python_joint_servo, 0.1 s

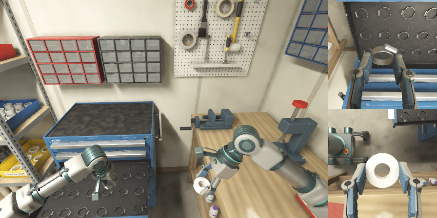R joints 107 45 -69 100 117 -94 151, 466 -133 1123, -1 44 -90, 100 3 1, 51. L joints 100 47 -81 99 84 -93 51, 566 238 986, 24 0 -97, -1 100 0, 34. Torso joints 284. Base. Head 0 30. Camera 138 0 1612, 86 0 -51, 0 -100 0
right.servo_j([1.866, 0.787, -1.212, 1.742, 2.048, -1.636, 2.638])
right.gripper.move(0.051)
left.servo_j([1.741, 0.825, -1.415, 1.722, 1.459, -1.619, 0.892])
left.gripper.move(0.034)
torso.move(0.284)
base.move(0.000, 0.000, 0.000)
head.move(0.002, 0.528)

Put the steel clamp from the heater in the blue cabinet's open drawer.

right.gripper.move(0.041)
left.servo_j([1.669, 0.826, -1.435, 1.630, 1.423, -1.562, 0.806])
left.gripper.move(0.026)
